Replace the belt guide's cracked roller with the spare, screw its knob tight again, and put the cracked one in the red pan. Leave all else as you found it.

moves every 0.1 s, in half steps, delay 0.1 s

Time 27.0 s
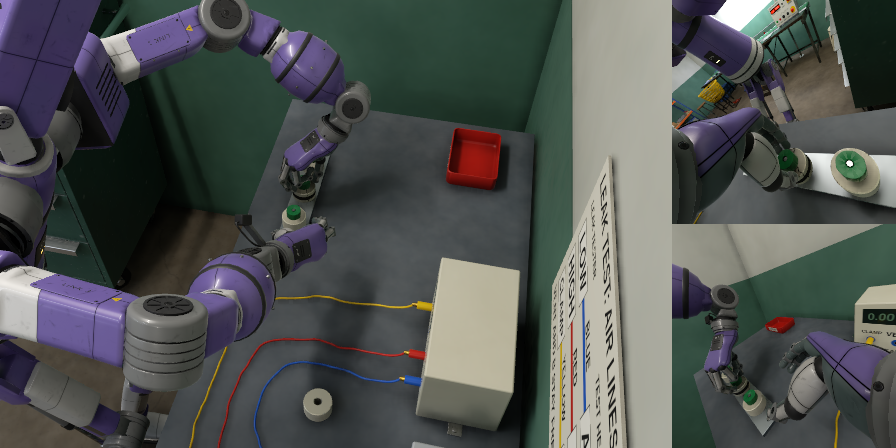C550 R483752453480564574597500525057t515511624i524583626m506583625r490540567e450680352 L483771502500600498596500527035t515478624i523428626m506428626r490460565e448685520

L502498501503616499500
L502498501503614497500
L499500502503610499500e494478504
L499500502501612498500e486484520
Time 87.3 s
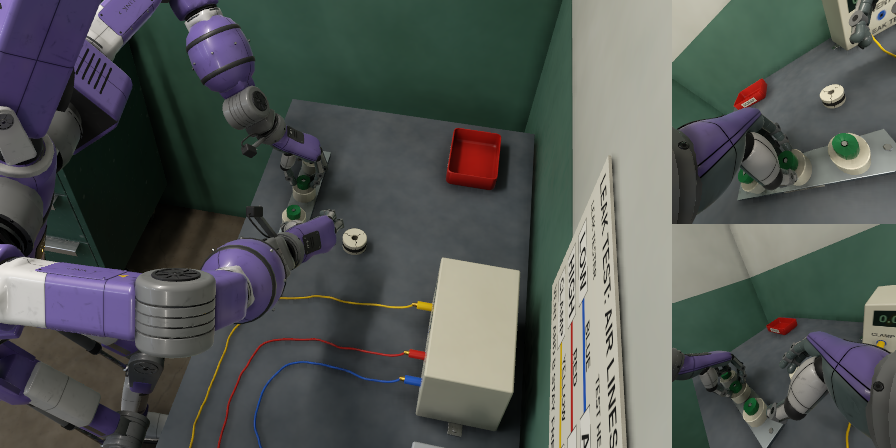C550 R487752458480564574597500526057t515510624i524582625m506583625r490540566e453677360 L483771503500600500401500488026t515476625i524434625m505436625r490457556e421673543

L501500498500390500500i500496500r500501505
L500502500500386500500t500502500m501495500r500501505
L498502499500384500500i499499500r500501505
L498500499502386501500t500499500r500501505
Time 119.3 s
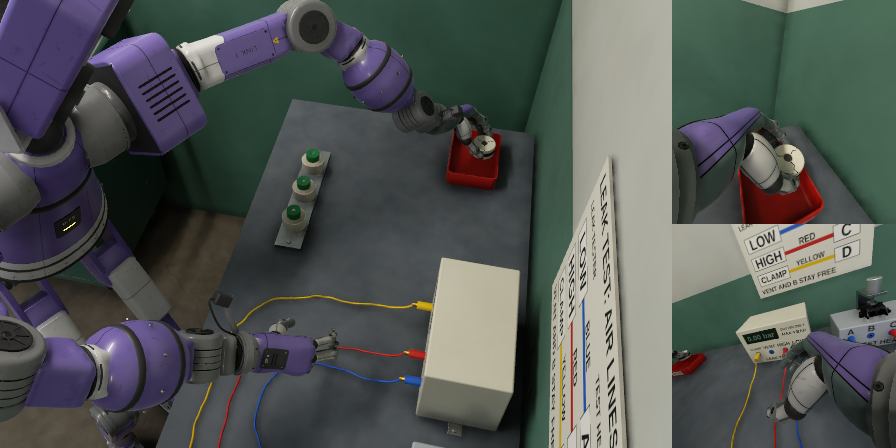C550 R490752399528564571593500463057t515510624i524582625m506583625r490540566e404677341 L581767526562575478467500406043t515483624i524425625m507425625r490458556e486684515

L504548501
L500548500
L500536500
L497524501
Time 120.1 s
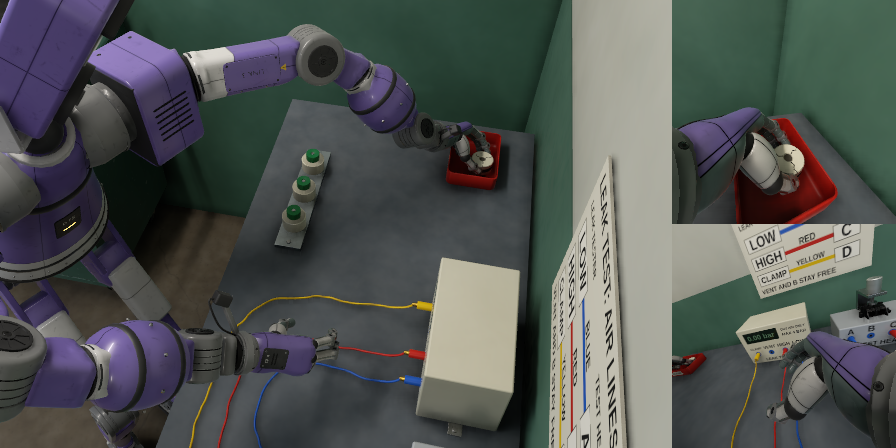C550 R490752399528564571593500463057t515510624i524582625m506583625r490540566e404677341 L582779527563575478467500406043t515483624i524425625m507425625r490458556e490694508

Lt502483497i498508499m499509498r500499500
Lt501494500i499503500m500503500r500499500
Lt500501500i500499500m500499500r500501500
Lr500501500
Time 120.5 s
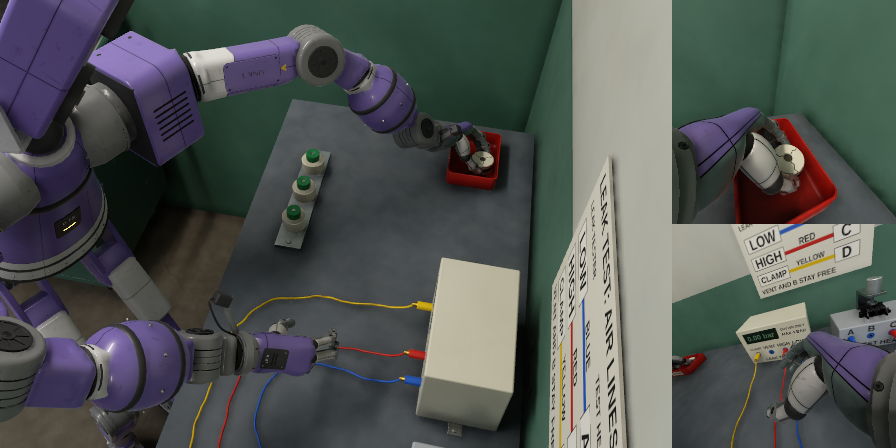C550 R490752398528564571593500463057t515510624i524582625m506583625r490540566e404677341 L582779527563575478467500406045t515484625i524425626m506424626r490457556e490694508

Lt500501500i500498500m500498500
Lt500502500i500498500m500498500
Lt500504500i500495500m500495500r500500502
Lr500501505
Lt500501500r500501505
Lr500501506
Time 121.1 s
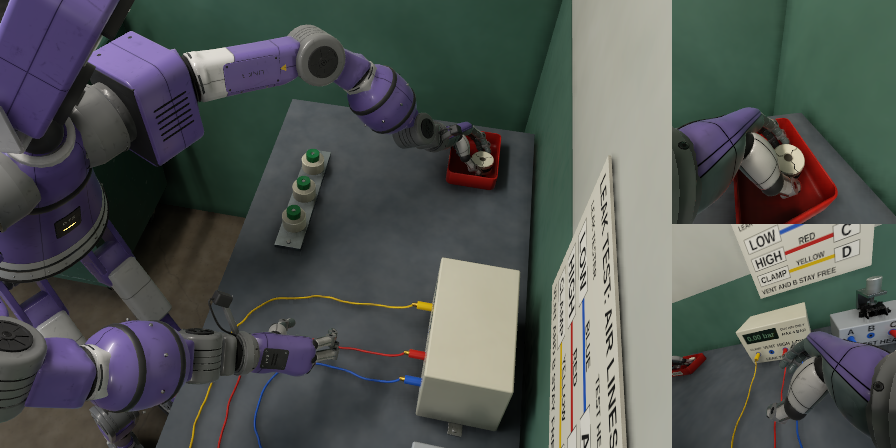C550 R490752398528564571593500463057t515510624i524582625m506583625r490540566e404677341 L582779527563575478467500406055t515489624i524419625m506419625r490458558e490694508

L500498500r500501505
L500488500r500501504
L500476500
L500462500r500500501
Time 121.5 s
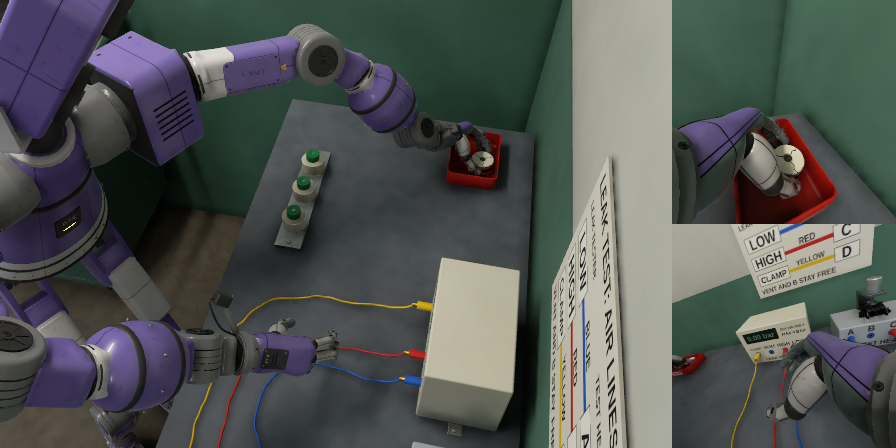C550 R490752398528564571593500463057t515510624i524582625m506583625r490540566e404677341 L582778527563575478467500406055t515488624i524419625m506418625r490460565e490693508

L499452502
L494440504i499500500
L488434504
L479438505e471450536
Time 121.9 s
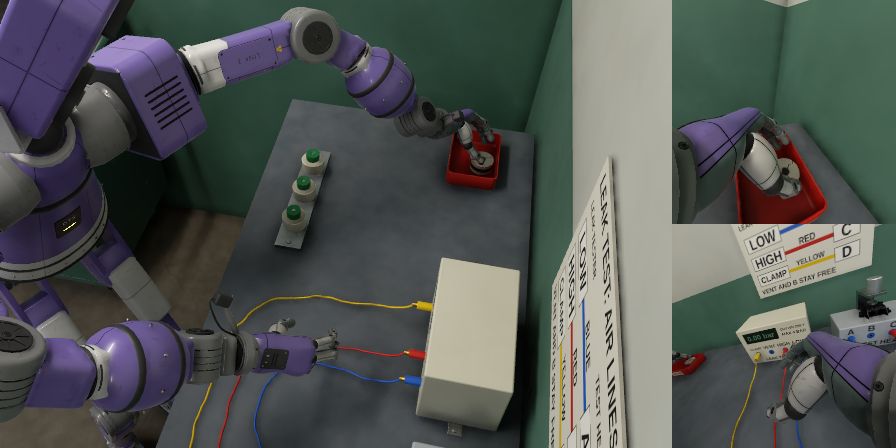C550 R490752398528564572593500463057t515510624i524582625m506583625r490540566e404677341 L582768527563575478467500406055t515488624i524419625m506418625r490460566e486685514

L471444508e473442526
L465448512
L463450514
L457458518
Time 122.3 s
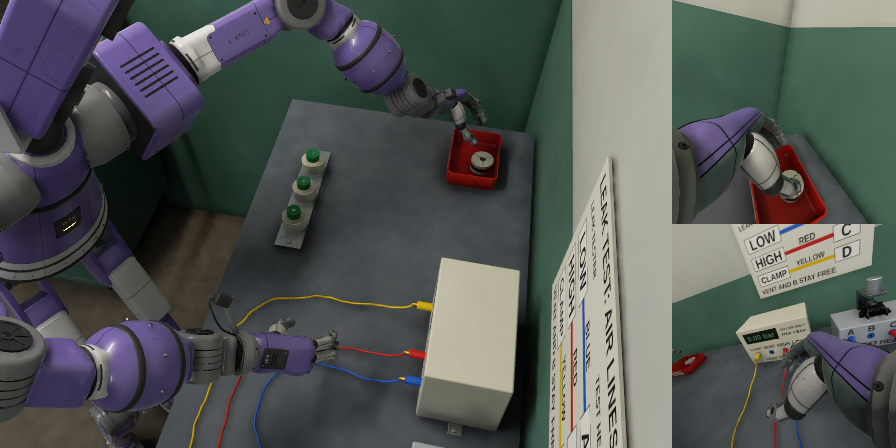C550 R490752398528564572593500463057t515510624i524582625m506583625r490540566e404677341 L576756529563575478467500406055t515488624i523419625m506418625r490460566e480674521

L456464520
L465476514
L479488509
L492494503
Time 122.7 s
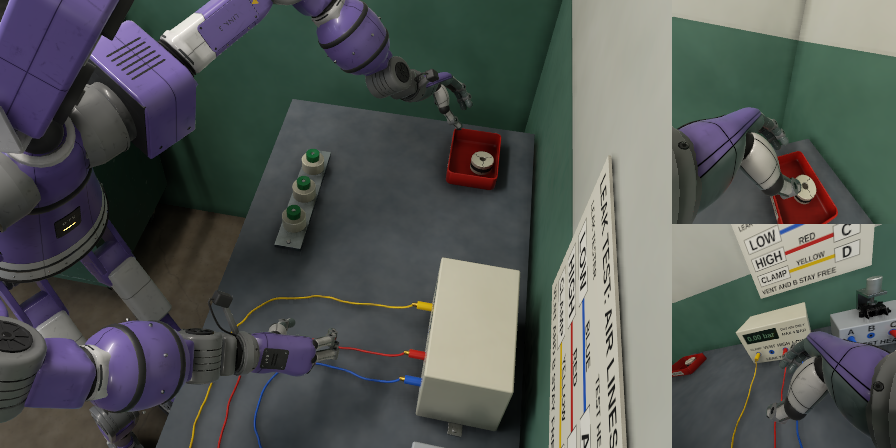C550 R490752399528564572593500463057t515510624i524582625m506583625r490540566e404677341 L567749532563575478467500406055t515488624i523419625m506418625r490460566e475663522

hold
L500500500
hold
L500500500
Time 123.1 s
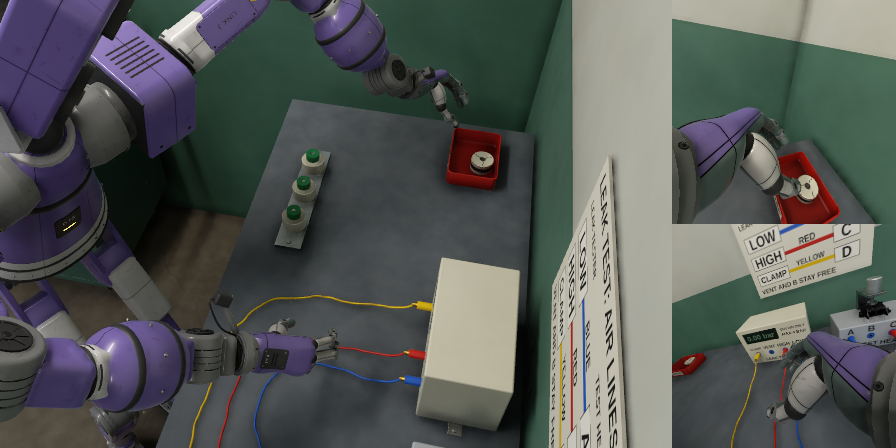C550 R490752398528564571593500463057t515510624i524582625m506583625r490540566e404677341 L566748532563575478467500406055t515488624i523419625m506418625r490460566e474661523

hold
hold
hold
hold
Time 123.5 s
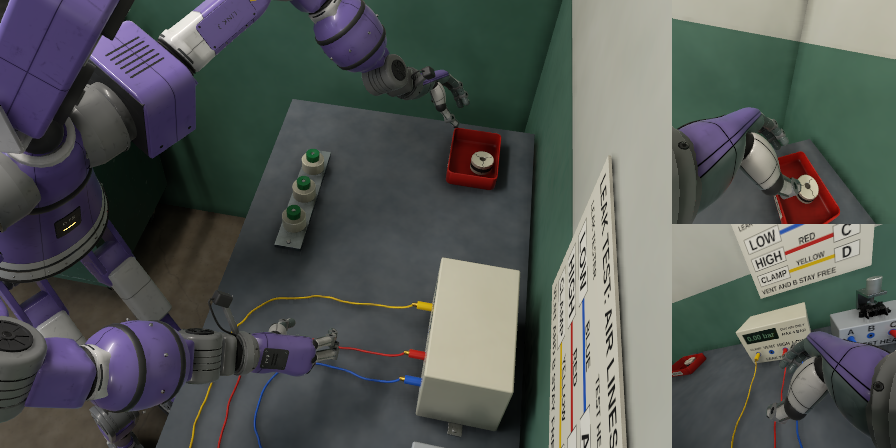C550 R490752398528564571593500463057t515510624i524582625m506583625r490540566e404677341 L566748532563575478467500406055t515488624i523419625m506418625r490460566e474661522

hold
hold
hold
hold
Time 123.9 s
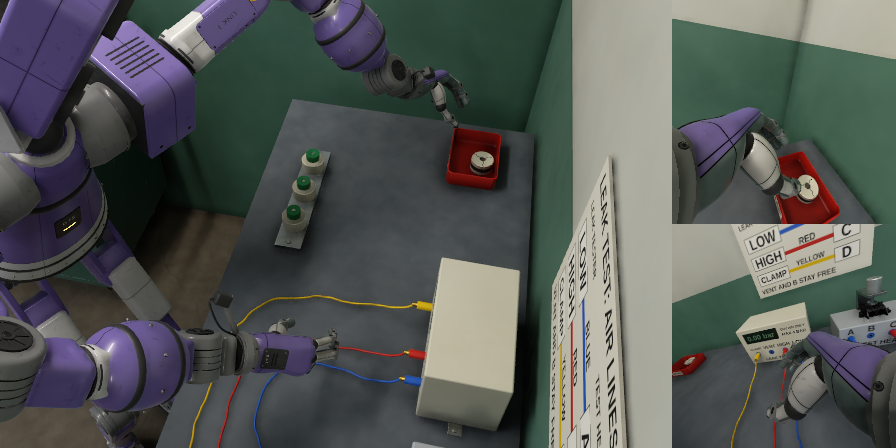C550 R490752398528564571593500463057t515510624i524582625m506583625r490540566e404677341 L566748532563575478467500406055t515488624i523419625m506418625r490460566e474661522

done
